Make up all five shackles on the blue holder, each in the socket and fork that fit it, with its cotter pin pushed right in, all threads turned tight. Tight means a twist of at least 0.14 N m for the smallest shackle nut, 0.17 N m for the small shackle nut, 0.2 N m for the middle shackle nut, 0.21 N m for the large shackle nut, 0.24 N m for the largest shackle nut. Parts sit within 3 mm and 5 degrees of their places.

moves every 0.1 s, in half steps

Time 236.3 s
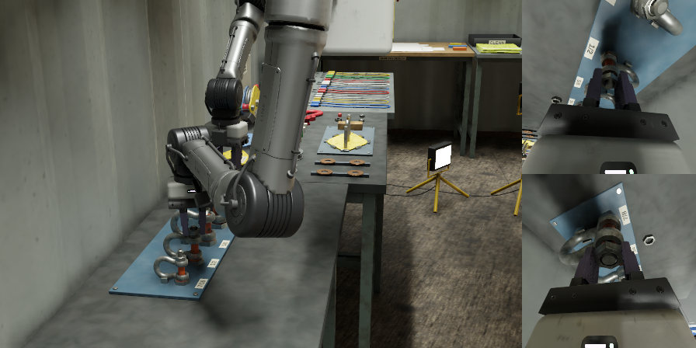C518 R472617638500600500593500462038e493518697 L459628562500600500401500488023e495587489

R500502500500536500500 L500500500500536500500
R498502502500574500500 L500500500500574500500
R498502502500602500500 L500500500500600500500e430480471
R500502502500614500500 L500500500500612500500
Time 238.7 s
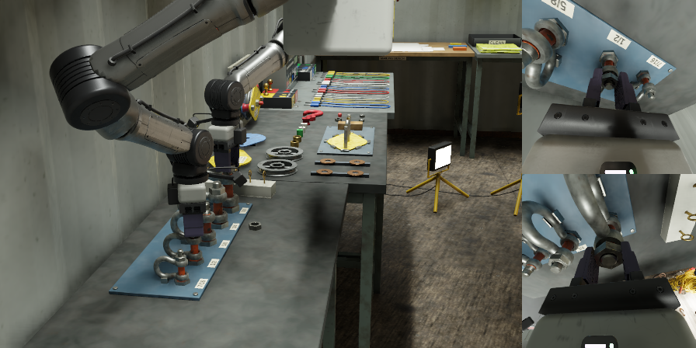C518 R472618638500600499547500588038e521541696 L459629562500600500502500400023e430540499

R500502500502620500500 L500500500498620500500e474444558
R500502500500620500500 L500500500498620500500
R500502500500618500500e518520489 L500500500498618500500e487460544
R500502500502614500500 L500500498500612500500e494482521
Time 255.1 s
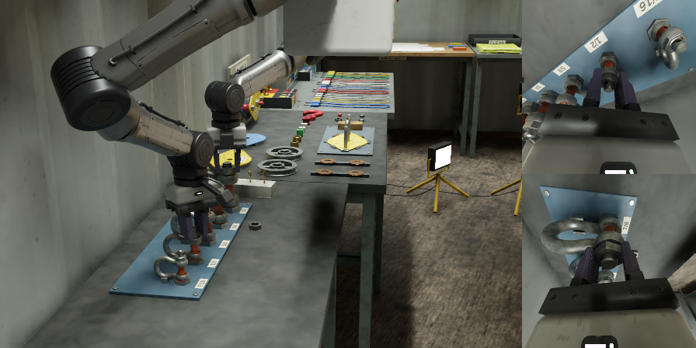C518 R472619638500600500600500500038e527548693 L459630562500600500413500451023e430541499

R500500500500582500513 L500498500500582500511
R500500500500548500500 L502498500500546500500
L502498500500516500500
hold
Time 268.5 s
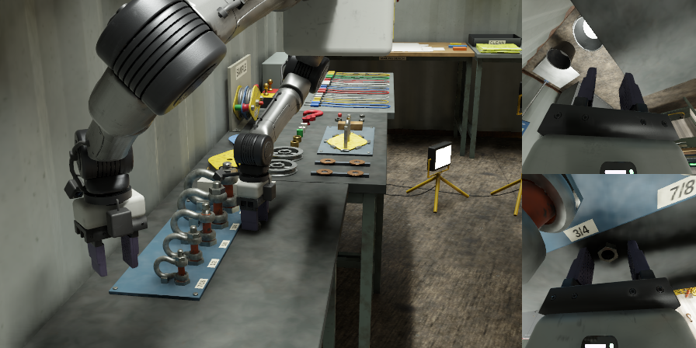C518 R489645613500600500536500593055e523564678 L438608479501600500583499556039e471518418

hold
R500504500
hold
R500500500500500500460
R500500500500500500460
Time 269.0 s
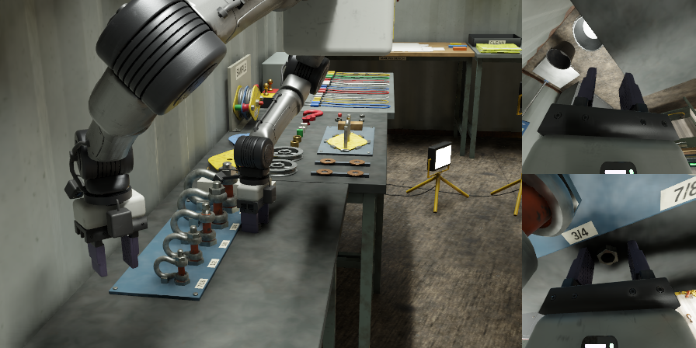C518 R489647612500600500536500593055e523564678 L438608479501600500583499556039e471518418

R500500500500500500460
hold
R500498500500500500460
R500500500500500500460
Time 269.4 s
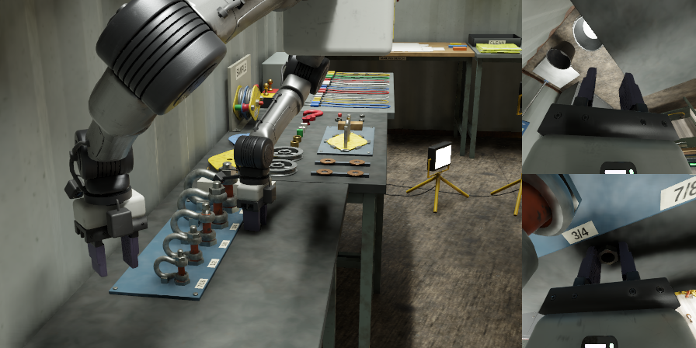C518 R489646612500600500536500593028e523564678 L438608479501600500583499556039e471518418

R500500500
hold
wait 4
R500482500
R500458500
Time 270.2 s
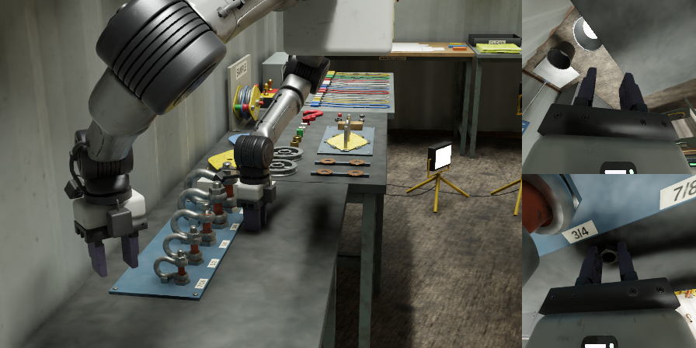C518 R489645612500600500536500593027e523564678 L438608479501600500583499556039e471518418

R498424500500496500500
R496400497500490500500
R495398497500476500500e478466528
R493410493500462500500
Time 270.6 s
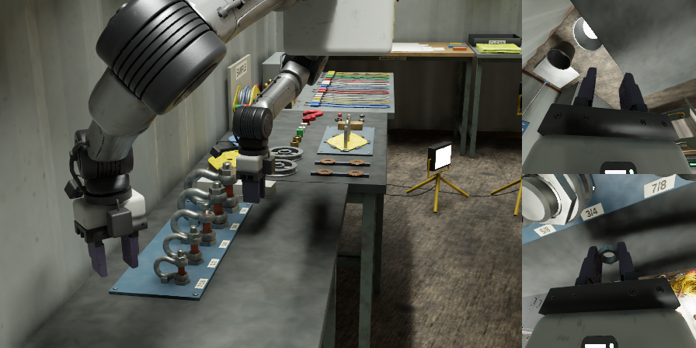C518 R489627612499600500528500596028e522558684 L438608479501600500583499556039e471518418

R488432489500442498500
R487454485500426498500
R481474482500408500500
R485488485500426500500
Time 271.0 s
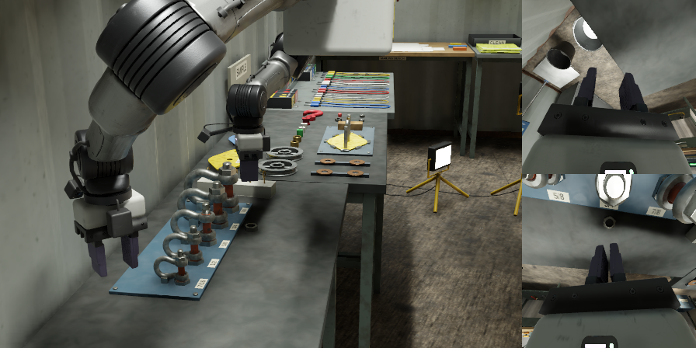C518 R486616609500600500476500597003e513554685 L438608479501600500583499556039e471518418

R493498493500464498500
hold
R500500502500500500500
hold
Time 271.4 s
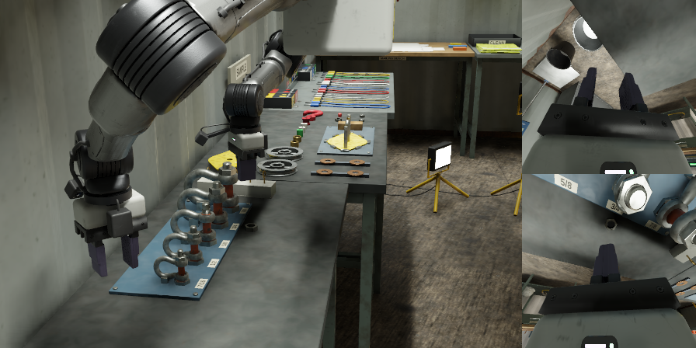C518 R485615608500600500461500592000e510554684 L438608479501600500583499556039e471518418

R500502500500502500540
R504518501500516500540
R505540503500534500540
R509564506500556500540
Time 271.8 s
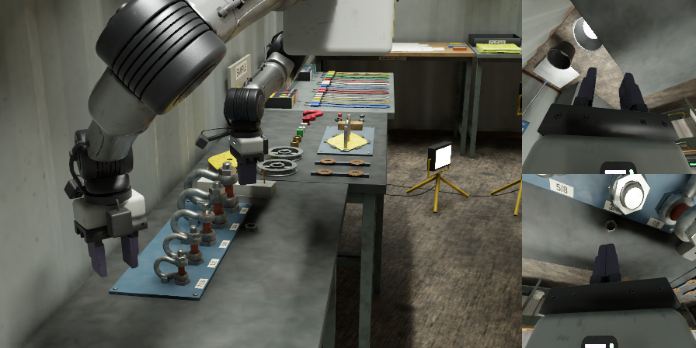C518 R485619609500600500472500596004e512556684 L438608479501600500583499556039e471518418

R509580506500572500540
R509570506500562500540
R505546505500542502532
R501522504500522502500
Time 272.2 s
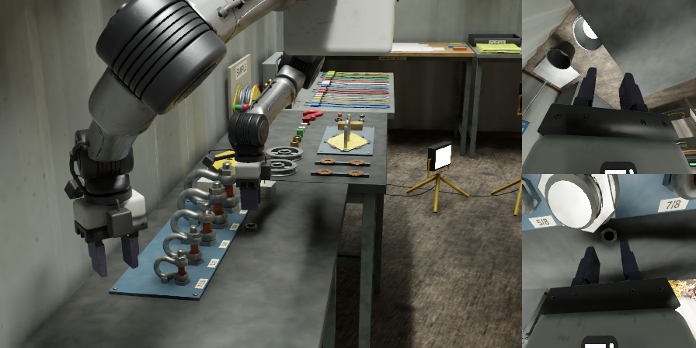C518 R487632610501600500512500599035e520561680 L438608479501600500583499556039e471518418

hold
hold
hold
hold
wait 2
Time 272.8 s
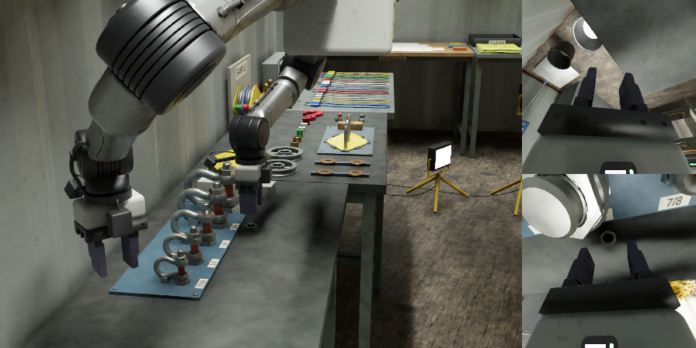C518 R487634610500600500518500598054e521562680 L438608479501600500583499556039e471518418

R498522498
R498544498e493512486
R498550498500498500500
R498542500
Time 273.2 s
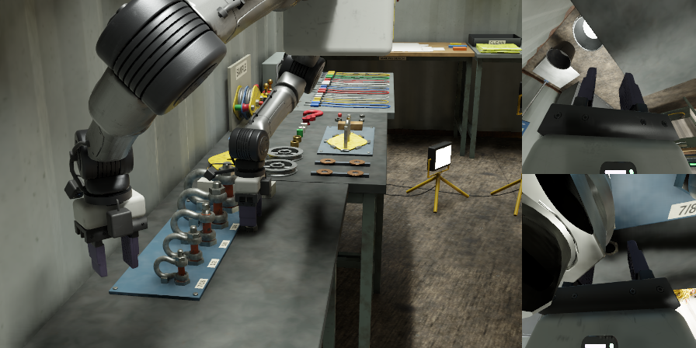C518 R486642610500600500517500599054e520564678 L438608479501600500583499556039e471518418

R500534500
R500524500
R498512500
R500504500
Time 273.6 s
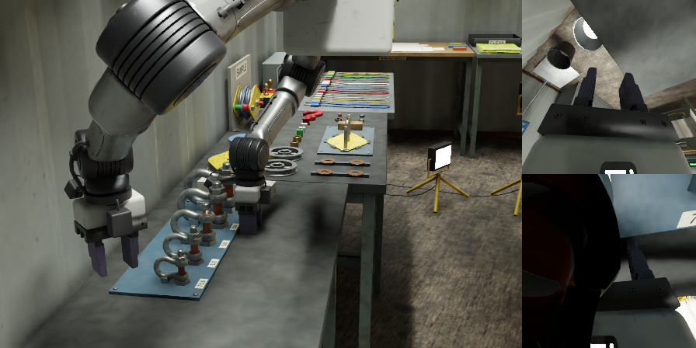C518 R486647610500600500517500599054e520566676 L438608479501600500583499556039e471518418

hold
R500500500500500500460
R500500500500500500460
R500500500500500500460
R500500500500500500460
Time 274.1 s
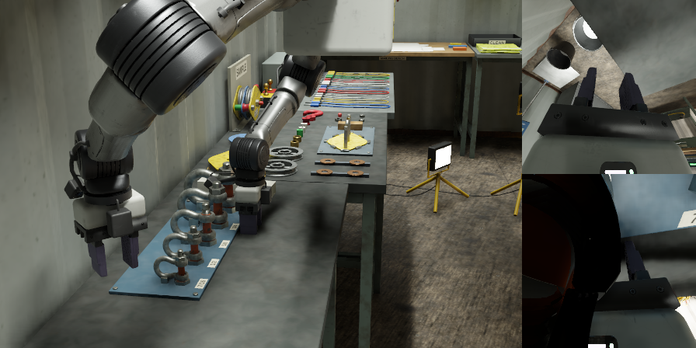C518 R487647610500600500517500599042e520566676 L438608479501600500583499556039e471518418

R500500500500500500460
R500500500500500500467
hold
hold
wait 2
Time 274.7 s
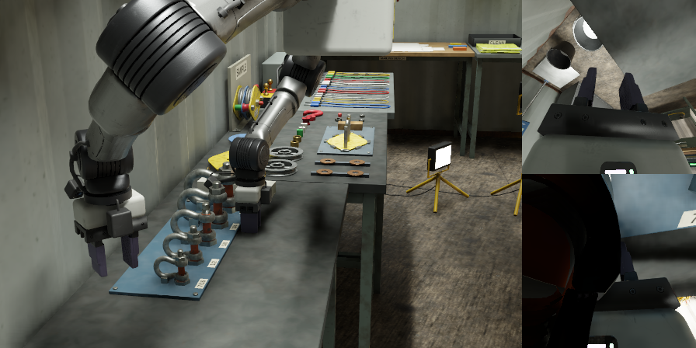C518 R487647610500600500517500599027e520566676 L438608479501600500583499556039e471518418

R500482500
R500458500
R498426502500498500500
R498404500500492500500
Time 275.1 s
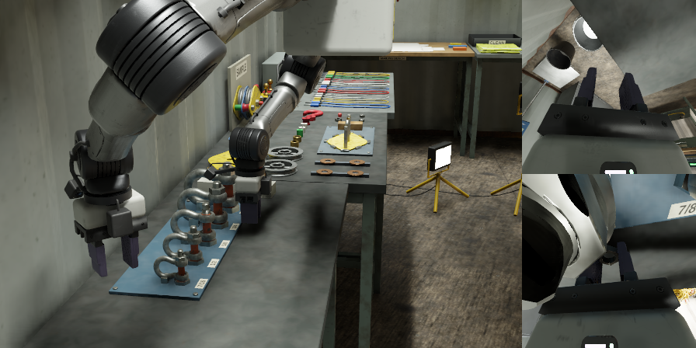C518 R487638610500600500516500599027e520563678 L438608479501600500583499556039e471518418

R496400497500478500500e478468526
R495412493500464498500e467470520
R488430489500448498500e459476512
R486450487500432500500e454480505
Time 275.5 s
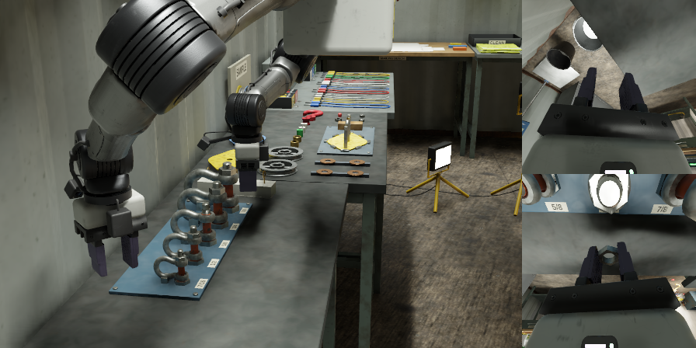C518 R485619608500600500492500600027e515557683 L438608479501600500583499556039e471518418

R485470485500416500500e447482499
R483486482500402500500e442482494
R479496481500394500500e439482490
R479500481500392500500e437482487
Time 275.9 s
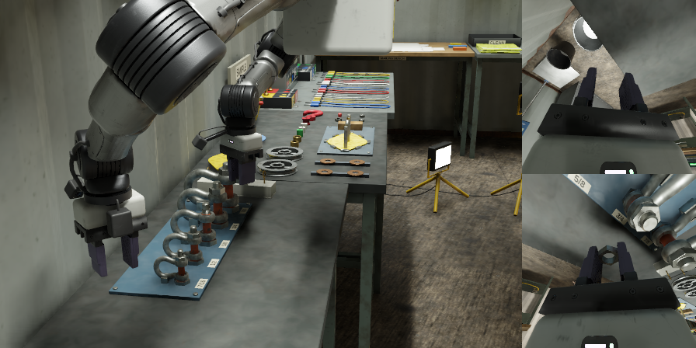C518 R482615605500600500438500578027e503553682 L438608479501600500583499556039e471518418

R478500479500390500500e436480485
R480500480500390500500e434476482
R480500480500390500500
R479500481500390500500
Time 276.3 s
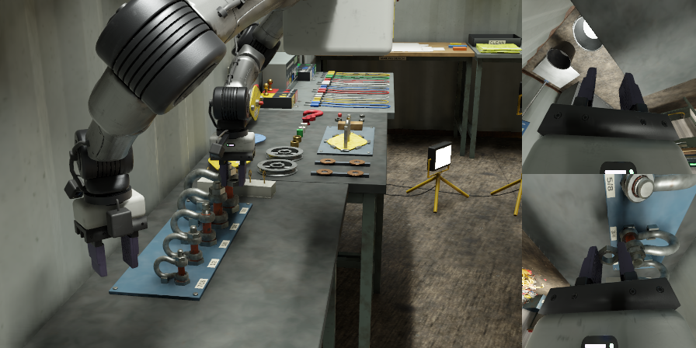C518 R478616601500600500400500510027e489548679 L438608479501600500583500556039e471518418

R480498480500390500500
R479500481500390500500
R480500480500390500500
R480500480500388500500e432456466
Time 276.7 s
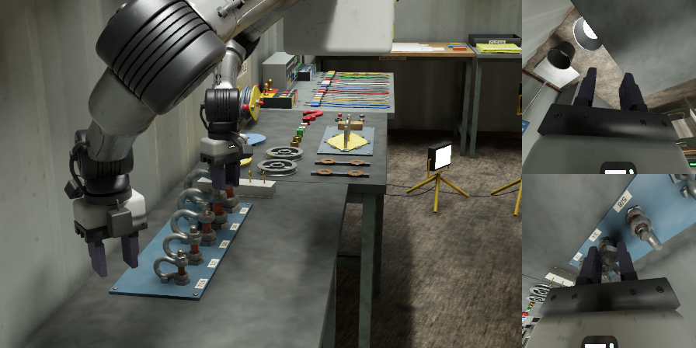C518 R473616596500600500431500427027e476542673 L438608479501600500583499556039e471518418

R480498480500390500500
R477498481500390500500
R479500481500390498500
R479500481500390498500
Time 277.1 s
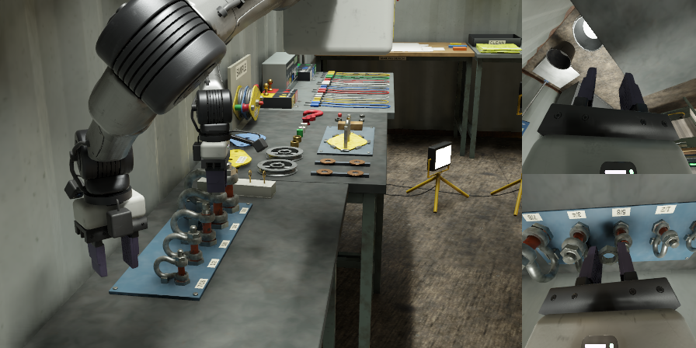C518 R468616592500600500505500400027e462532665 L438608479501600500583499556039e471518418

R480500480500388500500e461470463
R480500480500390500500e480492476
R482502480498394500500e479488473
R481504484498402500500e469472463
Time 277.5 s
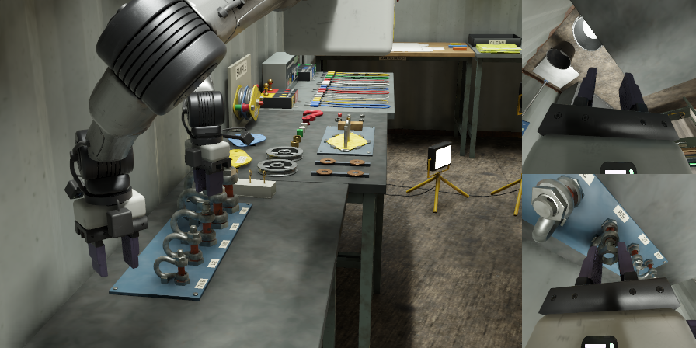C518 R464616588500600500575500434027e455527658 L438608479501600500583499556039e471518418

R486514489500434500500
R493522494500466500500
R500518498500488500500
hold
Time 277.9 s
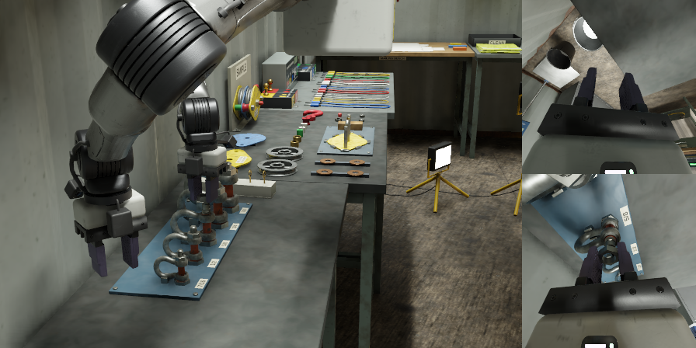C518 R462619587500600500592500462027e452525652 L438608479501600500583499556039e471518418

hold
R500500500500500500500
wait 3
R502506500
R502514500
R502518498
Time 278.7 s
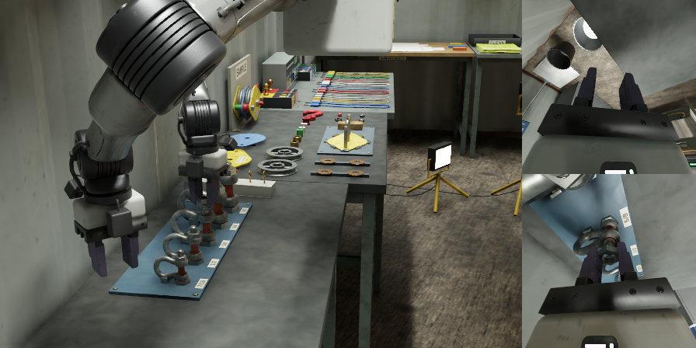C518 R463621587500600500592500462027e452527652 L438608479501600500583499556039e471518418

R500520500
R500520500
R500516500500506500500
R500508500500536500500
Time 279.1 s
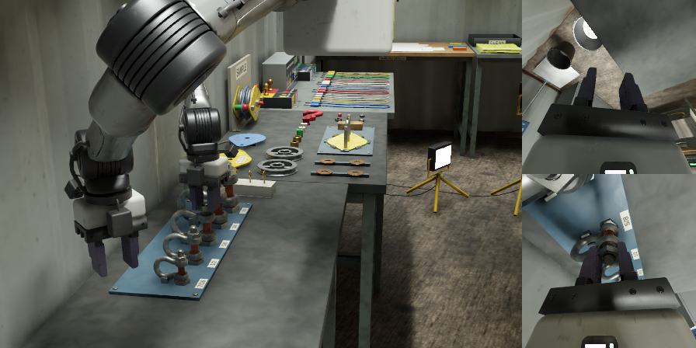C518 R463625587500600500592500462027e453529651 L438608479501600500583499556039e471518418

R500504500500570500500
R500506500500598502500
R500506500500614500500
R498506500500620500500
